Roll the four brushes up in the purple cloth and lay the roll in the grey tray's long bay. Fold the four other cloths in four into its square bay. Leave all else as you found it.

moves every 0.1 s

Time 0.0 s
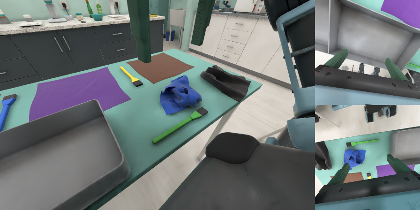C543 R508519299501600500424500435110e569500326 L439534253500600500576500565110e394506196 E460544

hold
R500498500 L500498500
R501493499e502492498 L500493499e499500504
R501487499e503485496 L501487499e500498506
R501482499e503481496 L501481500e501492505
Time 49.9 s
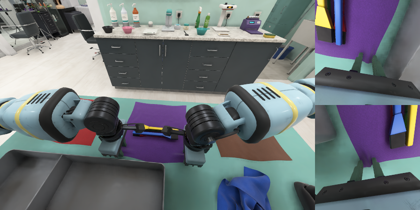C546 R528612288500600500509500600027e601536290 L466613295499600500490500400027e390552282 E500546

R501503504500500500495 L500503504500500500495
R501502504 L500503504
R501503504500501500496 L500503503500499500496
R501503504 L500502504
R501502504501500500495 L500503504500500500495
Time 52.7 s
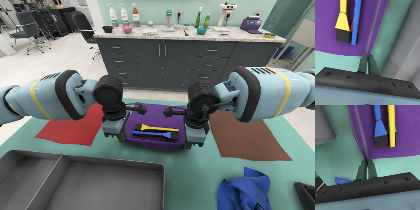C546 R529605295499598483509517598007e603535289 L466605302498598482491482402007e395549285 E500546

R501495511489500501500 L501494511489500501500
R501496511489500501500 L502496512489500502500
R501497511488500501500 L502497511489501502504
R501498511488500501500 L502498511489501501500
R502499512489500501500 L501499512489500501500
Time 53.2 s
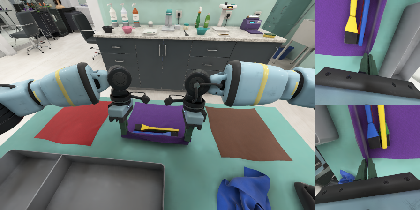C546 R529602301497592461509539592007e599538291 L467603308496592461491461408002e403550290 E500546

R501501512489500501500 L501501512488500501500e519501508
R501503511488500501500 L501503511488500501500e520498508
R501504511488500501500 L501503511489500502500e522496508
R501504510489500501500 L502504510489500502500e523496507
R501505508490500501500 L501505508490500501500e522499507
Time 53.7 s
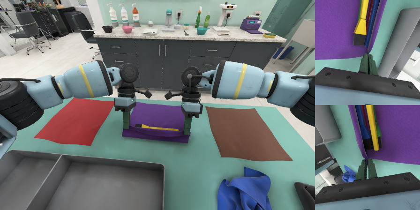C546 R530603307495581442508558581006e593544294 L467604314494581442493442419002e414549294 E500546

R501506506491500501500 L501506507491500501500e521501505
R500505504494500500500 L500505505493500501500e516501503
R501504502496500500504 L500504502496500501500e511500503
L500502501498500500500
R500501500
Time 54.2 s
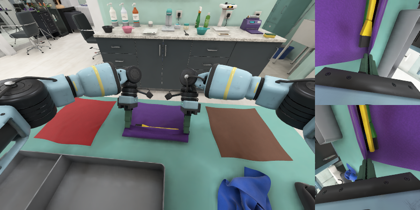C546 R530605309494575434507567574002e589548295 L468606316493574433493433426002e422549296 E500546

R500500500500500500500
hold
R500500500
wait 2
R500501502500500500510 L500501501500500500510
R500502503500500500518 L501502503500500500518e505497501
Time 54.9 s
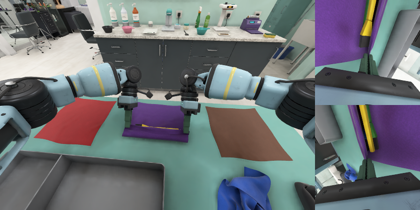C546 R530606310494575434507566574005e588548295 L468606316494574433493433426009e422549296 E500546

R500503504 L501502504e507496502
R501502504499500500511 L501501504500500500510
R501502503 L501502503
R500502503 L501502503
hold
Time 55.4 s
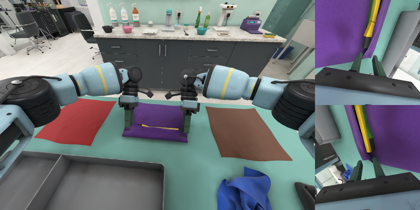C546 R531607311494574433507567574030e587549296 L468607318494574433493433426030e425549296 E500546

hold
hold
hold
R500500501
hold
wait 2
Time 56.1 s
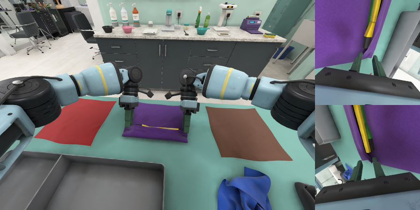C546 R531607312494574433507567574030e586549296 L468607318494574433493433426030e425549296 E500546

R500496500503500500497 L500496501503500500497
R499491499506500500500 L500492500506500499494
R499486499510500499497 L501487499509500499500
R499486498512500499494e514479495 L501486498512500499496
R499488498513500499496 L502488498513500499500
